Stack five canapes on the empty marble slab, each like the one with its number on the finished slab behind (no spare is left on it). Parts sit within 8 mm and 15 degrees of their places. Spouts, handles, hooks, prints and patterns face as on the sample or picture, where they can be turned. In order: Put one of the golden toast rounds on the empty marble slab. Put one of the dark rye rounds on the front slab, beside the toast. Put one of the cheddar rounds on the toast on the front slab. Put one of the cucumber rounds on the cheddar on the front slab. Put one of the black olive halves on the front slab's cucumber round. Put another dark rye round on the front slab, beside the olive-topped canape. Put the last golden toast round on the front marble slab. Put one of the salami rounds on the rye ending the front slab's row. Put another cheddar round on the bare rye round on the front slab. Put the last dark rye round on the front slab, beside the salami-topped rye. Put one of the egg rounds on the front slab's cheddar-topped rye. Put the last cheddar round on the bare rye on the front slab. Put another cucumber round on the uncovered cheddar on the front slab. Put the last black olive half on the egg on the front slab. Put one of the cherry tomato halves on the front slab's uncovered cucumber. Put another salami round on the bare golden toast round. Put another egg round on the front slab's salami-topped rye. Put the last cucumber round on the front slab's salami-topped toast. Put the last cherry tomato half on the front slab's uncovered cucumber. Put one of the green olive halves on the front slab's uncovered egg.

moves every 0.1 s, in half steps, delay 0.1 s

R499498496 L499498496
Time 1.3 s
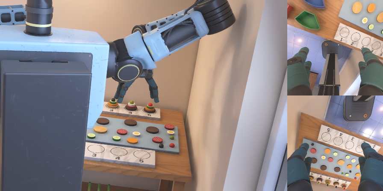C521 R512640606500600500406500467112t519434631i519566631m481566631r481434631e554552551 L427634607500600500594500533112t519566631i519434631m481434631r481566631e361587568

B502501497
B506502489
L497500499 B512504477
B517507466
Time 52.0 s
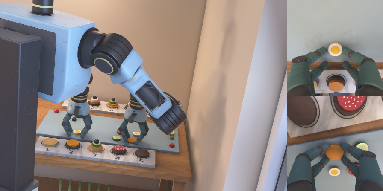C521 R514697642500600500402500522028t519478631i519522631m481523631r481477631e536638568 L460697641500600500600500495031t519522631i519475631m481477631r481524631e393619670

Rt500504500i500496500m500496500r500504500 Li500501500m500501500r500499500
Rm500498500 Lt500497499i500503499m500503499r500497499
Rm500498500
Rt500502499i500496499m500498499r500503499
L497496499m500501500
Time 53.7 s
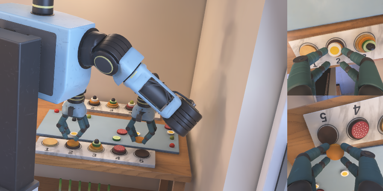C521 R521687624500600501402500522023t519480630i519520631m481521631r481480631e544630552 L459688616500600500597500477028t519520631i519477630m481481630r481520630e403620668

R512538457 L496522489
R507532476 L497512497
R500522489
R499510496
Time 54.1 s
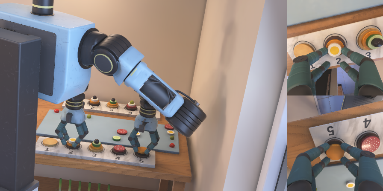C521 R524694617500600500402500522023t519480630i519520631m481521631r481480631e545627544 L458692614500600500597500475028t519520631i519477630m481481630r481520630e405622666

hold
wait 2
Rt500501500i500499500m500499500r500501500 L497498499t500499500i500501500
R497496499t500499500i500499500m500501500r500499500 L497496499t500501500i500501500
R497488499t500498500i500502500m500502500r500498500 L497488499t500502500i500498500m500498500r500502500
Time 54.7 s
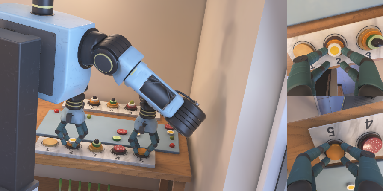C521 R523694616500600500402500522024t519480630i519520631m481521631r481480631e545627544 L458692614500600500597500475028t519521631i519477631m481481630r481520630e405622666

R496480501t500496500i500504500m500504500r500496500 L497480503t500504500i500496500m500495500r500505500
R485468512498500501500t500491500i500510500m500509500r500491500 L494472519t500504500i500495500
R468462524494500500500 L491468541t500504500i500498500m500495500r500505500
R442464546492500501500 L486470575500506500500t500503500m500496501r500504501
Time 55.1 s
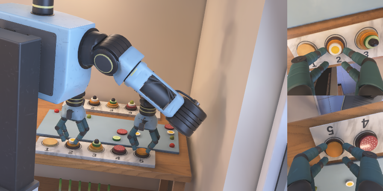C521 R522690618500600499402500522039t519472631i519528631m481528631r481472631e545628546 L458688616500600500597500475037t519525631i519473631m481476630r481524630e403620668

R421476564492500501500r500497500 L483478602500510500500
R407492578492500501500t500499500 L480488622500514500500m500498501
R401504580492500501500 L480496628500516500500
R410520570494500502500 L481502632500516500500m500499500r500501500
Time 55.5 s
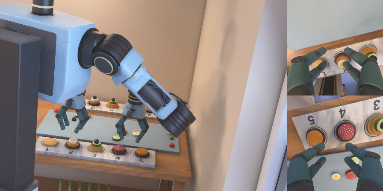C521 R508687630499600494402500522044t519470630i519530631m481530631r481470631e538637563 L455685636500600500595500468038t519527631i519473631m481473631r481527631e391612673

R425530556 L479508633502516499500
R453526534 L478514631502516499500
R476514517 L480518628502516499500
L483528612503514501500
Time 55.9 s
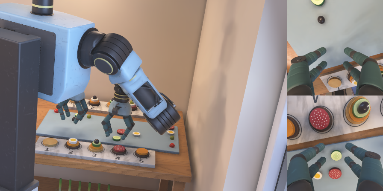C521 R498691638498600492402500522044t519470630i519530631m481530631r481470631e532640572 L452687656501600499592499460038t519527631i519473631m481473631r481528631e383609675

L486534592503512501500
L491526558502508499500
L495514527
hold
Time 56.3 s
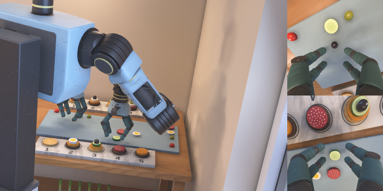C521 R498692638498600492402500522044t519470630i519530631m481530631r481470631e531641573 L450692671500600500589500454038t519527631i519473631m481473631r481528631e379608675

hold
hold
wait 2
R501500497 L501498497
hold
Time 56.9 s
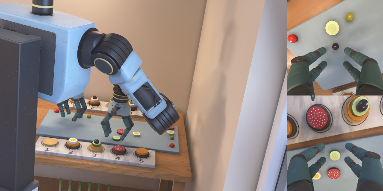C521 R498692638498600492402500522044t519470630i519530631m481530631r481470631e531641573 L450692671501600500589500454038t519527631i519473631m481473631r481528631e379609675

R501500497 L501498497
hold
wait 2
R497514499t500509500i500495500m500490500r500510500 L499506498t500489500i500511500m500512500r500488500
R497530499 L499512498
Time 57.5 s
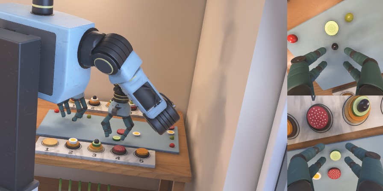C521 R498692638498600492402500522044t519470630i519530631m481530631r481470631e531641573 L451692671501600500589500454038t519527631i519473631m481473631r481527631e379609675

R497532499t500504500i500495500m500495500r500505500 L499520498t500489500i500511500m500512500r500488500
R499520498t500503500i500495500m500497500r500503500 L497524499t500498500i500503500m500504499r500496499
Ri500495500 L499522498t500498500i500503500m500504499r500496499
R499504496t500500501i500499500 L499514498i500501500m500502500r500498500
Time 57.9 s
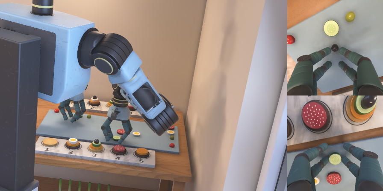C521 R498696638498600492402500522030t519478631i519524631m481523631r481478631e530642572 L451696671501600500589500454016t519516631i519484631m481485631r481515631e380610674

Rt500499500i500498499m500497499r500503499 L499506498t500497499i500503499m500503499r500497499
Rt500501499i500497499m500495499r500505499 L499502498
Rt500502499 Lr500498499
R499502498t500502500
R499498498 Lm500501500r500499500
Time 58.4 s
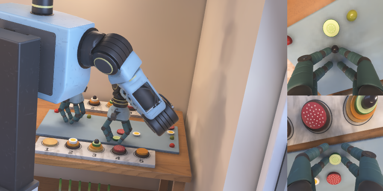C521 R498696638498600493402500522024t519480630i519520630m481522631r481478631e530642572 L451697671501600500589500454014t519514630i519485630m481488630r481512630e380611674

R501488496
R507470489500498500500 L499496498
R515454482 L501488496
R529446468500496500500 L502470487500492500500
R543446455 L504454471500482500500e502478506
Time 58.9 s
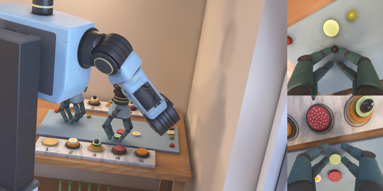C521 R499691636498600493402500521023t519480630i519520630m481521631r481479631e533640570 L451696671501600500589499454014t519514630i519485630m481489630r481512630e380610675

R555456440498496501500 L508444444500474500500t500499500e508478506
R561468434498496501500 L513442417500468500500e518484504
R564484430499496498500 L518450394499466503500e528500501
R566496430499494498500 L520460383498464501500
